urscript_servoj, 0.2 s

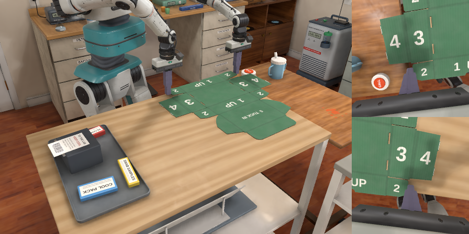R joints 104 -2 -131 104 97 -48 119, 343 2 21, 0 -1 -100, -37 -93 1, 0. L joints 65 57 -80 83 77 -78 5, 492 381 21, 0 1 -100, -36 -93 -1, 0. Torso joints 375. Base. Camera 1142 -991 695, -51 67 -54, 80 60 -1
servoj([1.8190, -0.0299, -2.2884, 1.8139, 1.6891, -0.8311, 2.0784]) # right
rq_move(255) # right
servoj([1.1421, 0.9952, -1.3915, 1.4529, 1.3521, -1.3625, 0.0938]) # left
rq_move(255) # left
set_torso([0.375])
set_base([0.000, 0.000, 0.0000])

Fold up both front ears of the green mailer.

servoj([1.7866, 0.0791, -2.2568, 1.8733, 1.5970, -0.8801, 2.0413]) # right
servoj([1.1334, 1.0091, -1.3937, 1.5467, 1.3433, -1.3700, 0.2166]) # left
set_torso([0.374])
set_base([0.000, 0.000, -0.0003])
